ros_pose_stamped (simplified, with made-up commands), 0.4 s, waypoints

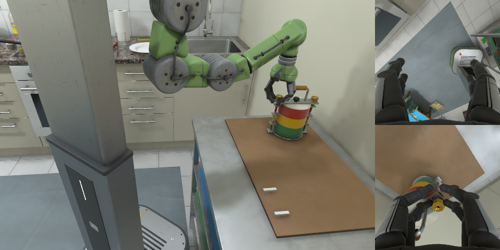R 462 -412 185, 5 -1 -100, 4 100 0, 11, tips 19 -15 145, 18 12 145, -18 20 146, -18 -18 146. L 324 477 196, 0 0 -100, 0 -100 0, 126, tips 18 74 147, 18 -74 147, -18 -74 147, -18 74 147. Base. Camera -460 -579 629, 70 44 -56, 55 -83 3
right_pose: {position: {x: 0.4619, y: -0.4124, z: 0.1846}, orientation: {x: 0.021, y: 0.999, z: -0.003, w: 0.024}}
right_gripper: {position: 0.0112}
right_thumb: {thumb_x: 0.0185, thumb_y: -0.0151, thumb_z: 0.1451}
right_index: {index_x: 0.0184, index_y: 0.0121, index_z: 0.1448}
right_middle: {middle_x: -0.0184, middle_y: 0.0197, middle_z: 0.1461}
right_ring: {ring_x: -0.0184, ring_y: -0.0176, ring_z: 0.1463}
left_pose: {position: {x: 0.3239, y: 0.4773, z: 0.1957}, orientation: {x: -1.000, y: 0.000, z: 0.000, w: 0.001}}
left_gripper: {position: 0.1261}
left_thumb: {thumb_x: 0.0184, thumb_y: 0.0740, thumb_z: 0.1466}
left_index: {index_x: 0.0184, index_y: -0.0741, index_z: 0.1465}
left_middle: {middle_x: -0.0184, middle_y: -0.0741, middle_z: 0.1465}
left_ring: {ring_x: -0.0184, ring_y: 0.0741, ring_z: 0.1465}
base: {forward: 0.0000, left: 0.0000, turn_left: 0.000}

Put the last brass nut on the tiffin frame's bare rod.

right_pose: {position: {x: 0.4624, y: -0.4126, z: 0.1819}, orientation: {x: 0.019, y: 1.000, z: 0.000, w: 0.022}}
right_gripper: {position: 0.0000}
right_thumb: {thumb_x: 0.0185, thumb_y: -0.0061, thumb_z: 0.1415}
right_index: {index_x: 0.0184, index_y: -0.0009, index_z: 0.1388}
right_middle: {middle_x: -0.0184, middle_y: -0.0003, middle_z: 0.1391}
right_ring: {ring_x: -0.0184, ring_y: 0.0034, ring_z: 0.1383}
left_pose: {position: {x: 0.3246, y: 0.4774, z: 0.1954}, orientation: {x: -1.000, y: 0.000, z: 0.000, w: 0.001}}
base: {forward: 0.0001, left: 0.0001, turn_left: 0.000}
